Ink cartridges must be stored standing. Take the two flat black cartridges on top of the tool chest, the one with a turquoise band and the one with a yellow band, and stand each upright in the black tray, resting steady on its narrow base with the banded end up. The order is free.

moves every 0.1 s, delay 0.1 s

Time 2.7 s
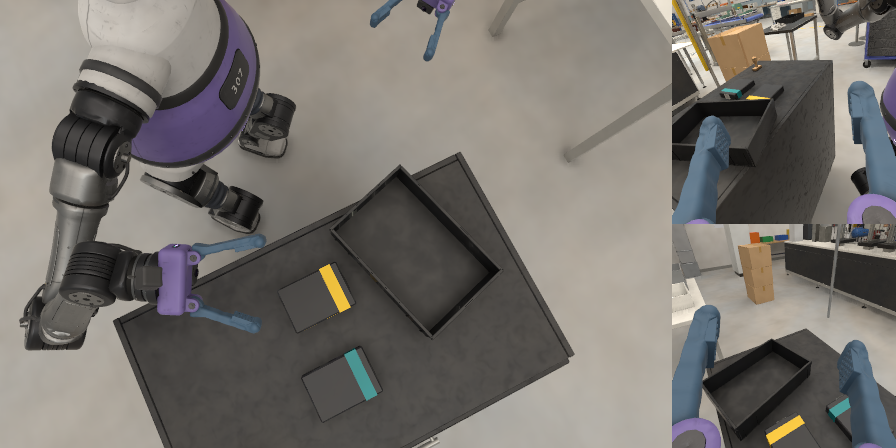C580 R473662254600507495493530405100e371721239 L526698364446507416416494554100e503740450

hold
R500498500 L500498500
R500491500e500492500 L500492500e500492500
R500483500e500484500 L500484500e500483500
R500478500e500478500 L500477500e501478500
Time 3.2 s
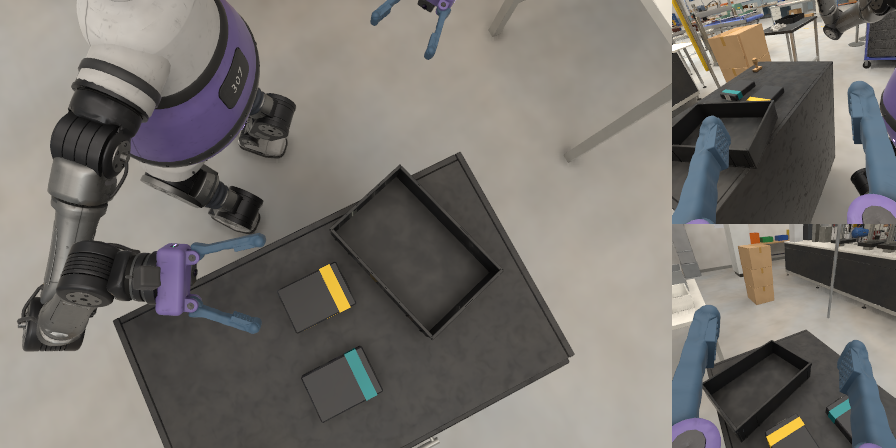C580 R473659254600507495493530405100e372719239 L526695364446507416416494554100e503738450

R500476500e500475498 L500475500e502477500
R500476500e500476498 L500476500e501479500
R500479500e500480500 L500480500e500481500
R500481500e500481500 L500481500e499481500
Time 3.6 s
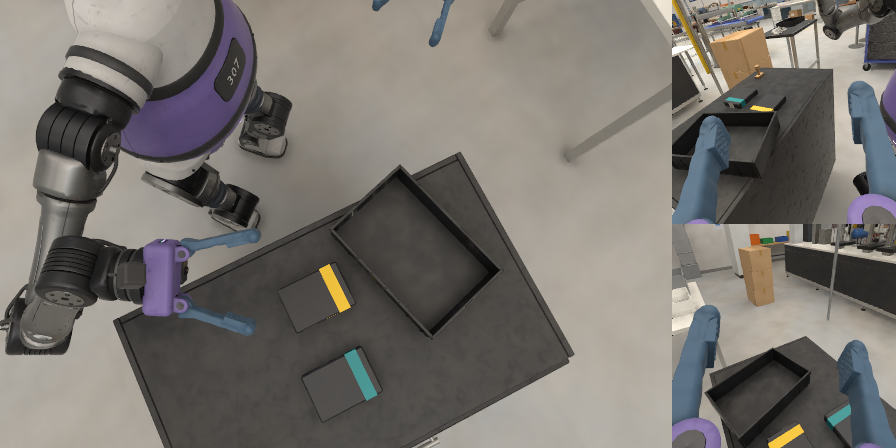C580 R473649254600507495493530405100e372709238 L526685364446507416416494554100e504729449

R500482500e500482501 L500482500e499481500
R500480500e500481500 L500480500e499480500
R500482500e500482501 L500482500e499481501
R500488500e499488503 L500488500e497485501
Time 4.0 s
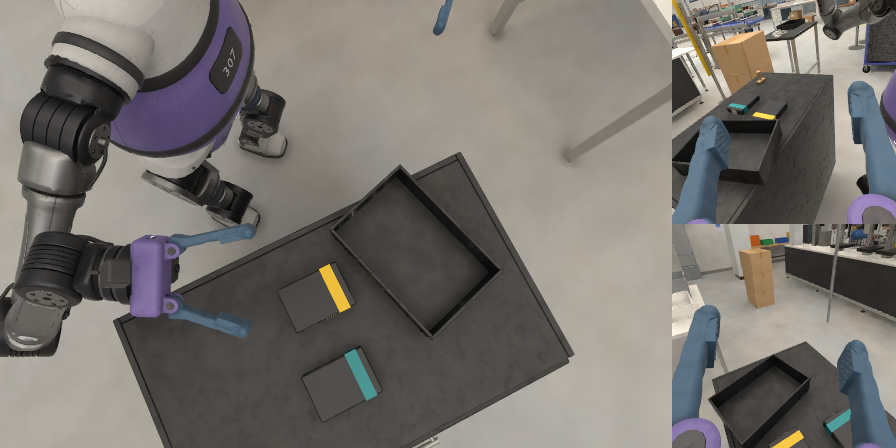C580 R473640254600507495493530405100e372700238 L526676364446507416416494554100e504720449

hold
hold
R500500500 L500500500
hold
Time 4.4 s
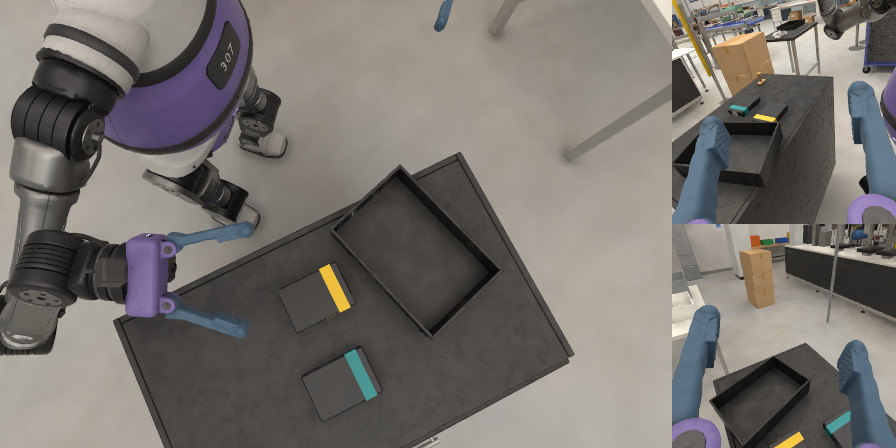C580 R473638254600507495493530405100e371697239 L526674364446507416416494554100e503716450

hold
R500500500
R501502498501500501500
R504507495502501502500
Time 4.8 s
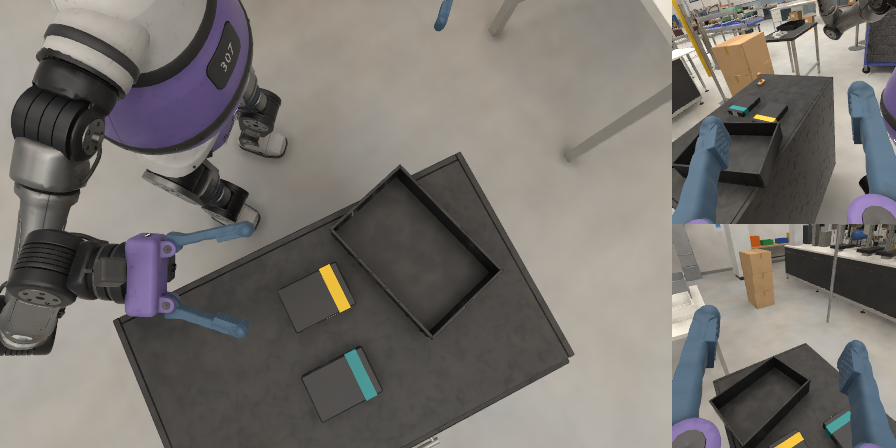C580 R473638254600507495493530405100e371697239 L526674364446507416416494554100e503716450

R507514492504503504500e503504500
R509521489506504506500e506506501
R512527486508504508500e507507501
R514534484509505510500e508508501
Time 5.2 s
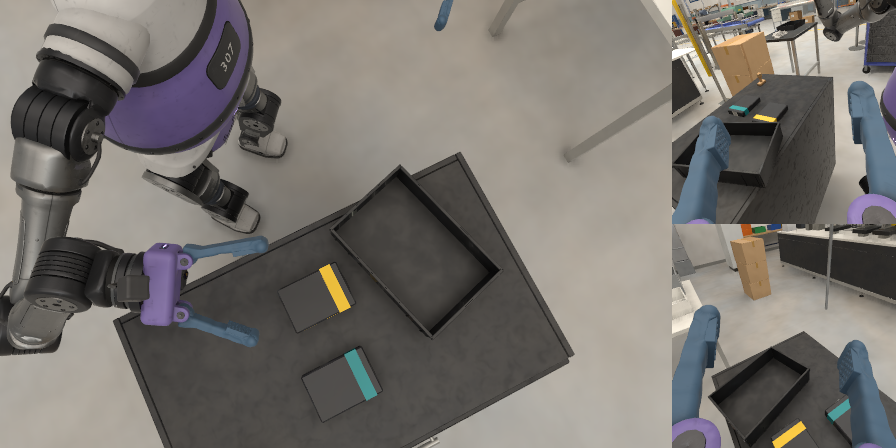C580 R476645250599515491486537408100e373699239 L526674364446507416416494554100e503716450

R515542483510507512500e510509501
R516548485511507514500e511509501
R516552486511508516500e513509501
R515557488511509517500e515510502
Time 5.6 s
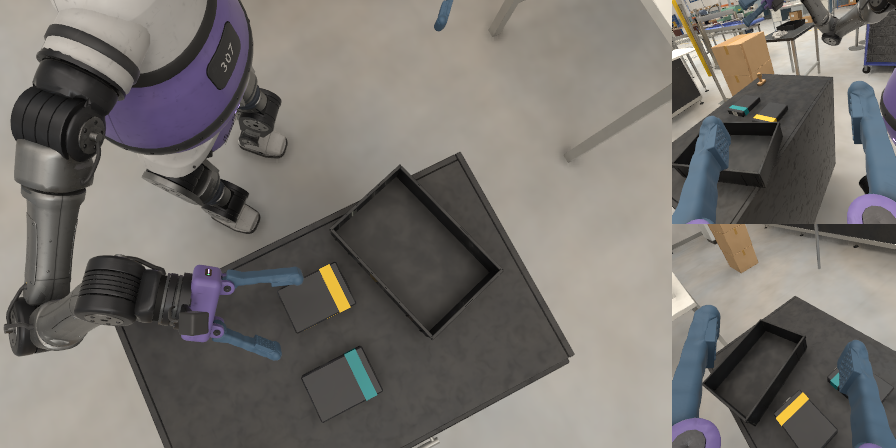C580 R483665243593535486470547417100e377703240 L526674364446507416416494554100e503716450

R514561492511509518500e516511502
R513563496510509518500e517512503
R510562500508510519500e518509502
R507561503506510520500e519508502
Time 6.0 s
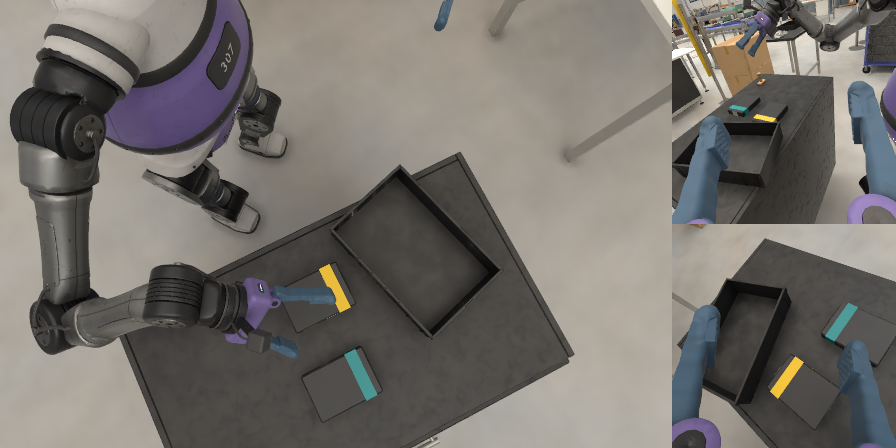C580 R490692240577561482446548431100e384708241 L526674364446507416416494554100e503716450

R505557505504510519500e520508503
R502554507502509518500e519508503
R500549509500508517500e519506503
R498543509499508516500e519505503
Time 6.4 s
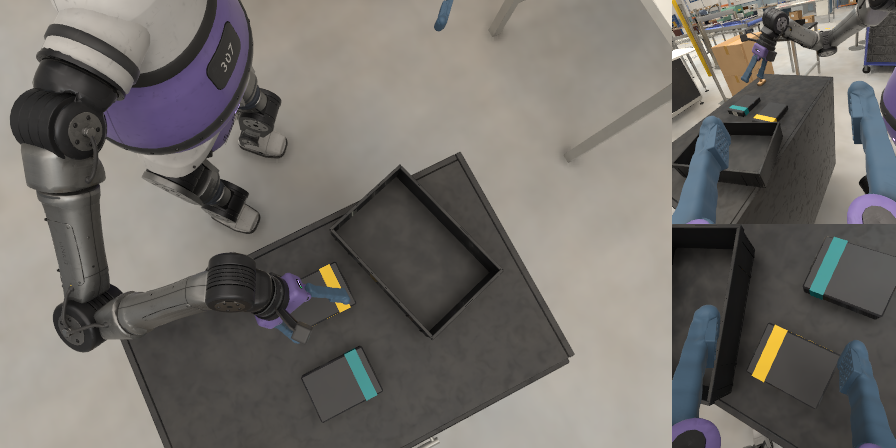C580 R491718242553581476425532442100e392712242 L526674364446507416416494554100e503716450

R496537509498508515500e518504503
R495532508496507513500e516504503
R496526507495506511500e514503503
R496521506496505509500e512502503
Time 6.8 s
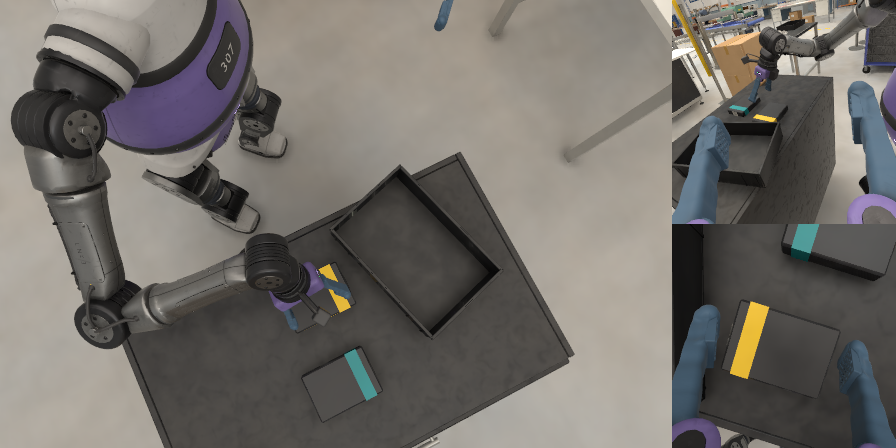C580 R490733246532589467414512451100e400714243 L526674364446507416416494554100e503716450

R496515504496504507500e509501502
R497511503497502505500e507501501
R499507503498501503500e505501501
R499503501499501502500e503500500
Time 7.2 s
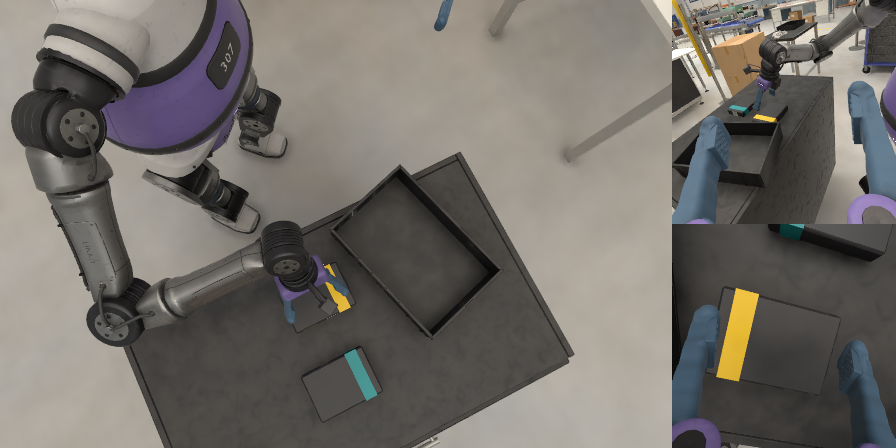C580 R489740248521590461411501455100e404714244 L526674364446507416416494554100e503716450

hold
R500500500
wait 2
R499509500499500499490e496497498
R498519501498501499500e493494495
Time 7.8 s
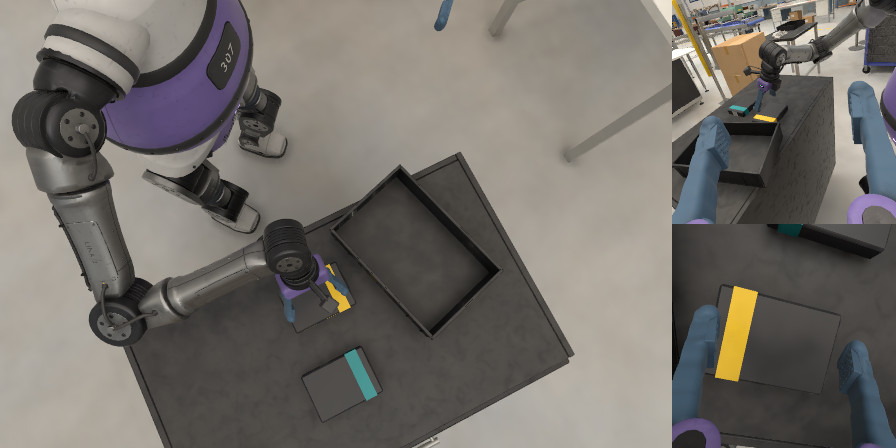C580 R488740248520590460410500456100e405714244 L526674364446507416416494554100e503716450

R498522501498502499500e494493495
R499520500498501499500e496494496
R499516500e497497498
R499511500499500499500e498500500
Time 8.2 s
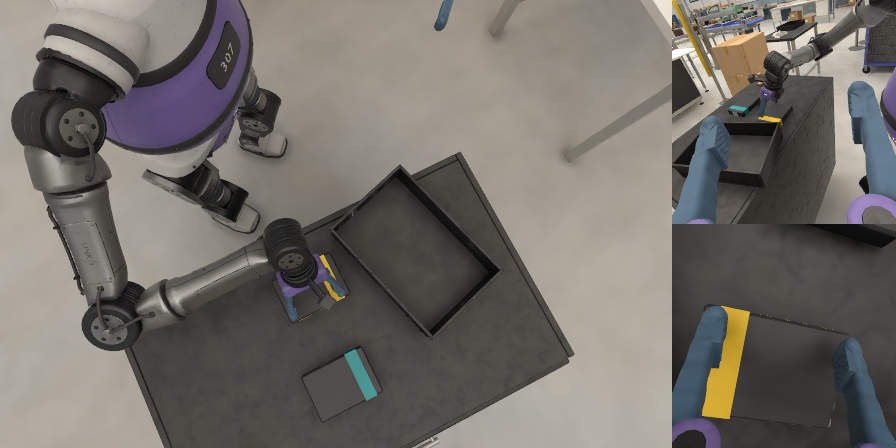C580 R488749248520588457410500457090e403712242 L526674364446507416416494554100e503716450

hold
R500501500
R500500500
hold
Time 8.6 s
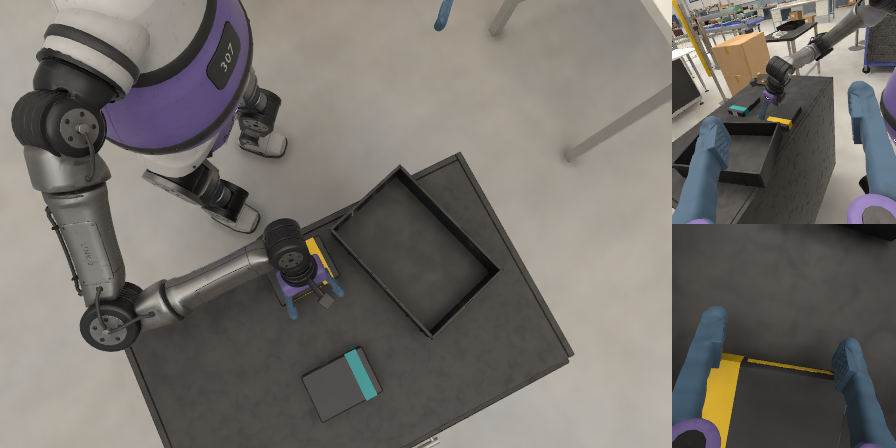C580 R488752248521587456410500457090e402712242 L526674364446507416416494554100e503716450

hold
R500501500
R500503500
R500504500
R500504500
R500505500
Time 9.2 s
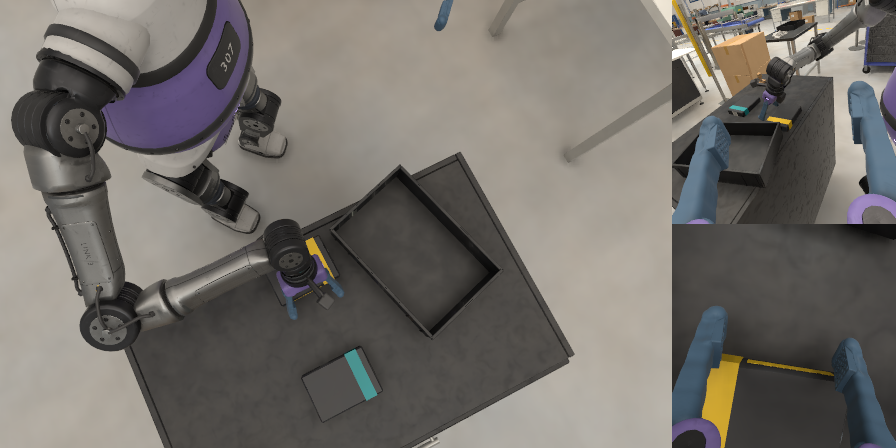C580 R488753248521587456410500457090e402712243 L526674364446507416416494554100e503716450

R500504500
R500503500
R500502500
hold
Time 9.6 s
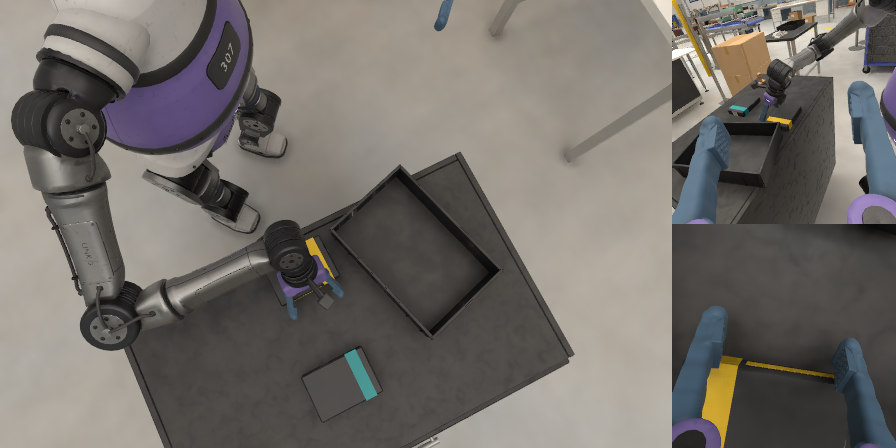C580 R488754248521587456410500457090e402713243 L526674364446507416416494554100e503716450

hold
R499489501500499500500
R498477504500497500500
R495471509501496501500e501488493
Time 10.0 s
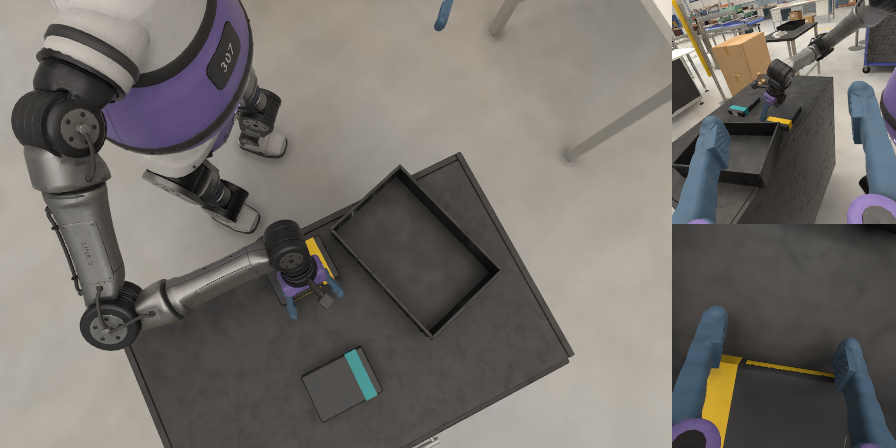C580 R488753248521587456410500457090e402712242 L526674364446507416416494554100e503716450

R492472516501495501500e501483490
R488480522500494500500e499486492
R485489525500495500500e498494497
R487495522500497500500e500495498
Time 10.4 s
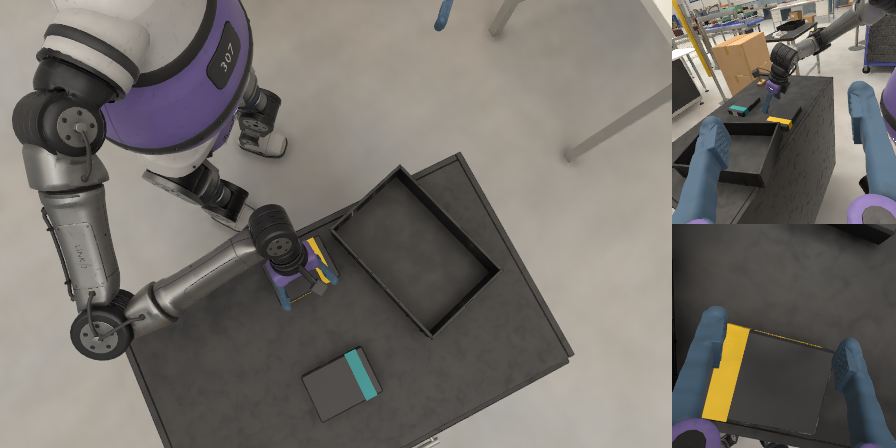C580 R484742255524588458414500450090e401706239 L526674364446507416416494554100e503716450

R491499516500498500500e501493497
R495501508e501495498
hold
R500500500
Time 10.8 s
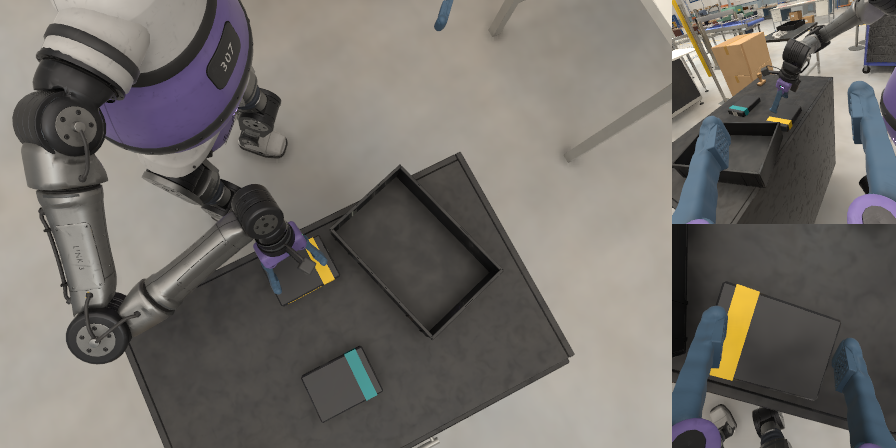C580 R480740262526587459415500447090e401704238 L526674364446507416416494554100e503716450

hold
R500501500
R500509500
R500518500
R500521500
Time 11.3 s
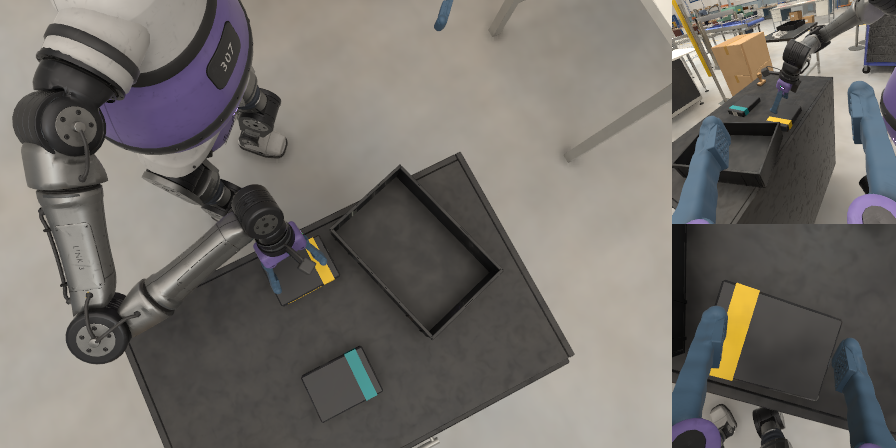C580 R480742262526588459415500447090e401704238 L526674364446507416416494554100e503716450

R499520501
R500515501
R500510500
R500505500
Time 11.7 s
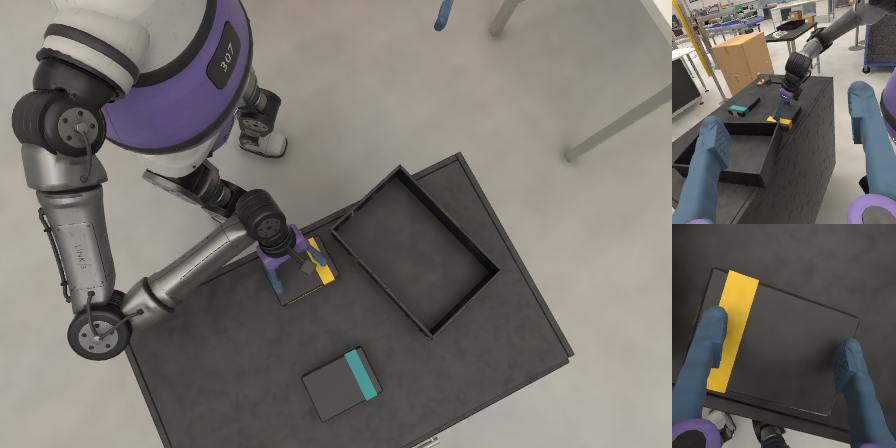C580 R480750262526588459415500447090e400707239 L526674364446507416416494554100e503716450

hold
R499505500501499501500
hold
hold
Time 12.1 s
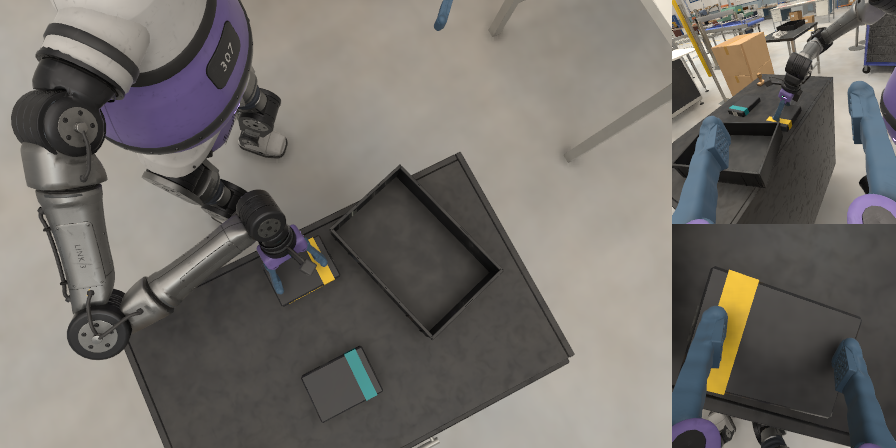C580 R480750262526587459416500446090e399707239 L526674364446507416416494554100e503716450

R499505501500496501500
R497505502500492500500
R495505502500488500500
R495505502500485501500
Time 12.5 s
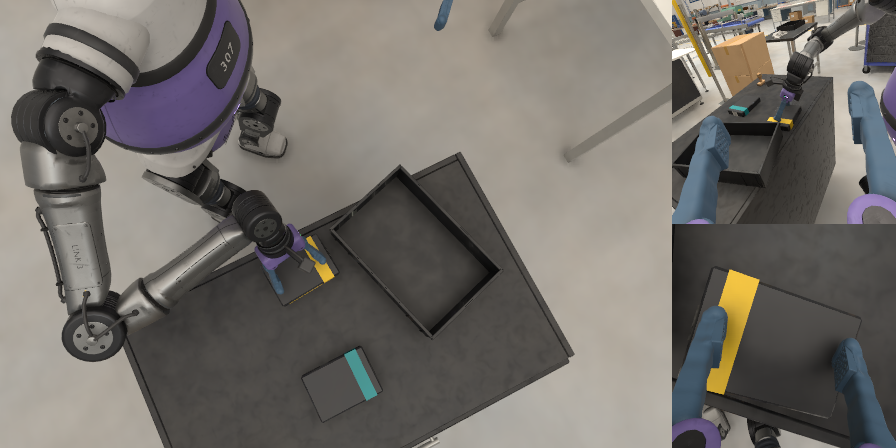C580 R479750263530587461420500440090e398706239 L526674364446507416416494554100e503716450

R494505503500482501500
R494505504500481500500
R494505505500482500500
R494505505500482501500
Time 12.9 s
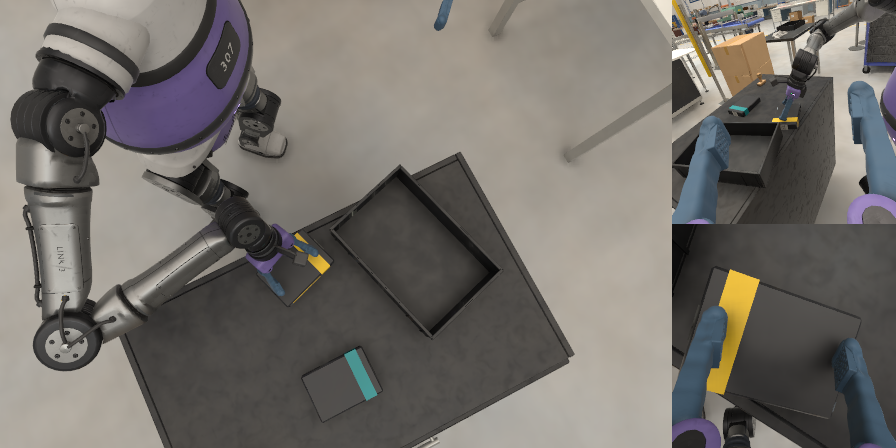C580 R477750264539587469438500422090e391699236 L526674364446507416416494554100e503716450

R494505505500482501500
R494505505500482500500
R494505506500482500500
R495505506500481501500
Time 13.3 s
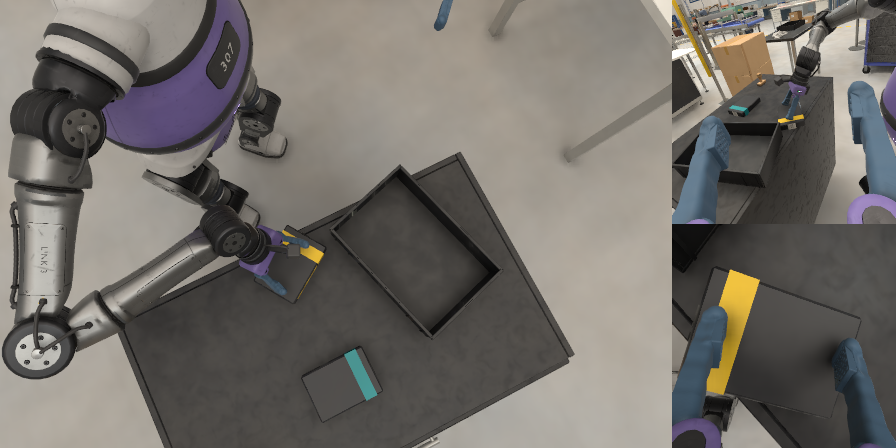C580 R475750267547586480460500408090e385691234 L526674364446507416416494554100e503716450

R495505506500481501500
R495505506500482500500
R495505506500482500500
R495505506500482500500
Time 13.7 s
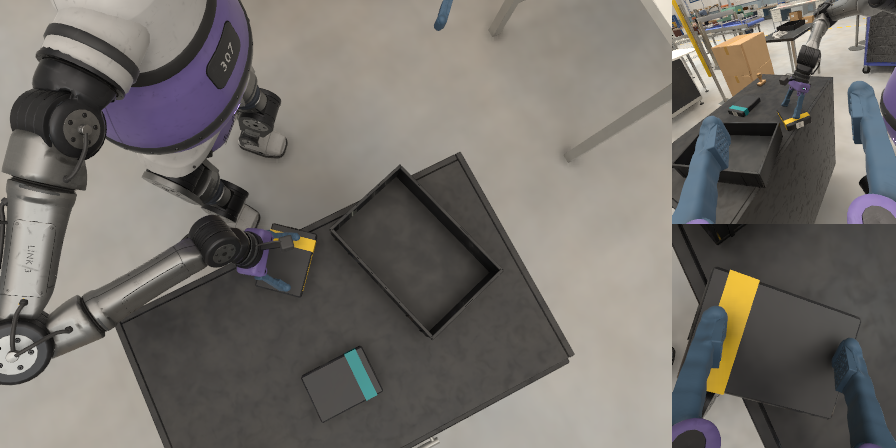C580 R474750270551586493487500401090e380683232 L526674364446507416416494554100e503716450

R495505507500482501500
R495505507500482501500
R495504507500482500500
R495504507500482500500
